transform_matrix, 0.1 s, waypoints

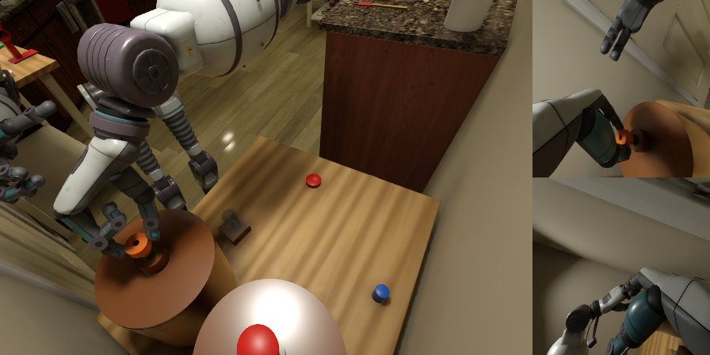R 411 -247 374, 56 80 21, 83 -54 -15, 119, tips 21 -14 152, 30 130 154, 6 130 155. L 615 -220 272, 37 -9 -92, 22 98 -1, 17, tips 21 -31 153, 23 -82 155, 8 -56 79. Base. Camera 916 -162 628, -52 36 -77, 67 74 -11
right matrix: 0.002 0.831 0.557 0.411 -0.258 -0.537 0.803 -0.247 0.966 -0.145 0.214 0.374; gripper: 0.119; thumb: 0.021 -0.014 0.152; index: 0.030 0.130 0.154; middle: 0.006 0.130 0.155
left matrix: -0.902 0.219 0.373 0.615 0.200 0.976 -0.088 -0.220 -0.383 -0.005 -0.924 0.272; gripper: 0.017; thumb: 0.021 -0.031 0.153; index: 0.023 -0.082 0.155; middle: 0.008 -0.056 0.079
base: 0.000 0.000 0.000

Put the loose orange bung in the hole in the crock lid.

right matrix: -0.004 0.832 0.555 0.411 -0.256 -0.538 0.803 -0.247 0.967 -0.139 0.216 0.373
left matrix: -0.900 0.218 0.376 0.615 0.199 0.976 -0.091 -0.220 -0.387 -0.007 -0.922 0.269; gripper: 0.001; thumb: 0.023 -0.044 0.150; index: 0.025 -0.069 0.152; middle: 0.008 -0.055 0.080
